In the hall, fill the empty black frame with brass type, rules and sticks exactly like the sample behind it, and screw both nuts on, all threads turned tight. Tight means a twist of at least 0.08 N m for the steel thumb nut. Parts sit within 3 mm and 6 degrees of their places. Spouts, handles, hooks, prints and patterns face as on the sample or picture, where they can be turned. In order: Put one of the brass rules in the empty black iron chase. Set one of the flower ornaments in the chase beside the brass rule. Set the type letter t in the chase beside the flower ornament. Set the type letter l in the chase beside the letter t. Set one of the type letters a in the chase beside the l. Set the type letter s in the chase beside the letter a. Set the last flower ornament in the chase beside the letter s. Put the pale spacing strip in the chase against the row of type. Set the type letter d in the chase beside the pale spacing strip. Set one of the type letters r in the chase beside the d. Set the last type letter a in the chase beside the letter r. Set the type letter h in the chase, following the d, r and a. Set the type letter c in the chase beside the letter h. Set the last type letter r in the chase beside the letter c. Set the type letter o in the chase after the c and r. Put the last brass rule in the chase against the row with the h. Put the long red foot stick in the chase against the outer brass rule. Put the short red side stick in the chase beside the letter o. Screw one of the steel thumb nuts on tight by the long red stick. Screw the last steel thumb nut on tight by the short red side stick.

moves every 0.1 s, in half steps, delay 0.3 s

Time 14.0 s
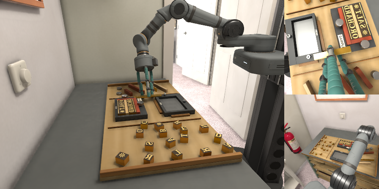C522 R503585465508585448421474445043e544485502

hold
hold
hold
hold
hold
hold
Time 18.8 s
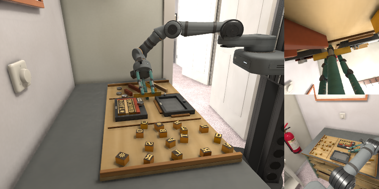C522 R503581463512552416582542538043e541509515

R498494511
R498494515
R498492520
R498484515
R498474508
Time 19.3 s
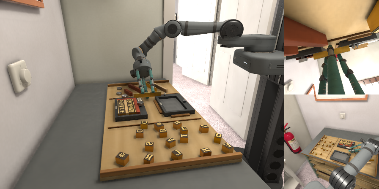C522 R503579465512552416582542538043e541508516

R499462502
R500454500502498501500
R501466498517498503500
R502486497533500503500
R503496490550500506500
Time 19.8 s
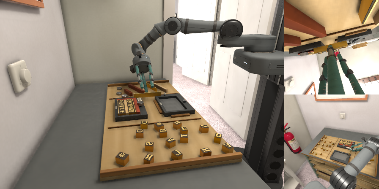C522 R502571467512553416582543539043e542502517

R503496490562498508500
R502494489567498509500
R502494489568500510500
R502496489567500509500
R499496490562498508500
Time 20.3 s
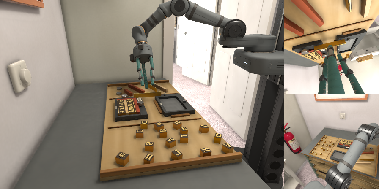C522 R503569465508585448580526555043e548477498

R498498492552498507500
R499500495538500506500
R499500497521500503500
hold
hold
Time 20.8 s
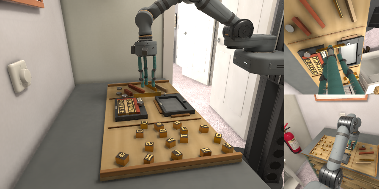C522 R503568463501600496579502562043e555469474

hold
hold
hold
hold
hold
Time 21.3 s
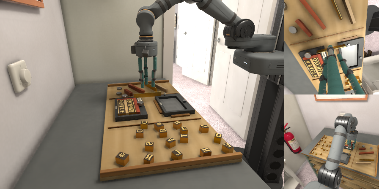C522 R503568462500600499578500562044e556469472

hold
R501508498500500500482
R499514497
R500516496
R500512496
R501506498
R500502500
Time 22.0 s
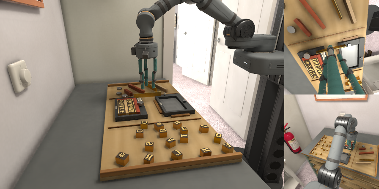C522 R503571462501600499578500562044e555471472

hold
hold
hold
hold
R498508499
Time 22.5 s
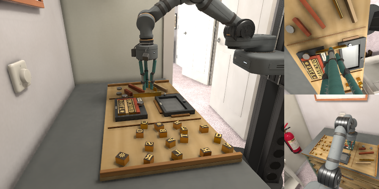C522 R504572462500600499578500562026e555471472

R498516499
R500522500
R501526498
R501524498
R500520500
R499514502
R500508500
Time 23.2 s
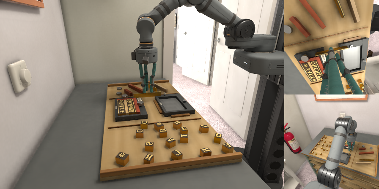C522 R503577461500600499578500562025e553474471

hold
hold
hold
R499500502500500500483
hold
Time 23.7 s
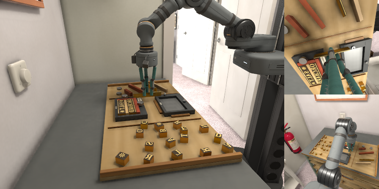C522 R503579461500600499578500562026e552475471

R500500500
hold
hold
hold
hold
hold
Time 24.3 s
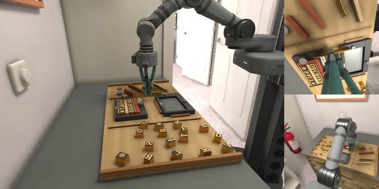C522 R503579461500600499578500562013e552475471

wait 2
R501486498500496500500
R502474497500492500500
R512476488500476500500
R519486479500456500500
R527492465502434501500
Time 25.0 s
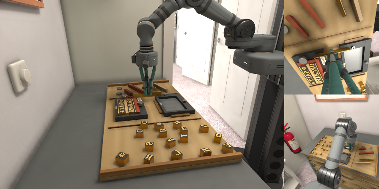C522 R503578461500600499577500564012e553473471

R534496457501418498500
R538498455501410498500
R539500458500408500500
R537504457500408500500
R537508457499410497500
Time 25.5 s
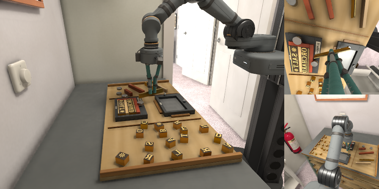C522 R510575453500600500532500595012e558468466

R533510459499418497500
R528512468501430498500
R519508479500454500500
R510504490498476499500
hold
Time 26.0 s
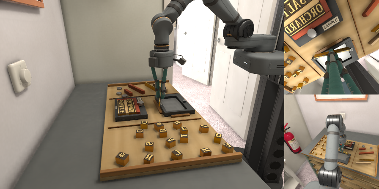C522 R520577442500600500452500588012e562466460

R500500500500498500500
hold
hold
hold
hold
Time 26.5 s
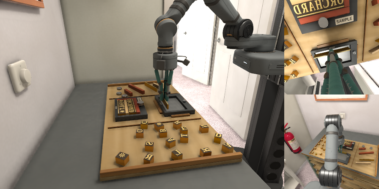C522 R522578440500600500438500579012e562466459

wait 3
R500506500
R500512500
R499516497
R499516497
R499512497
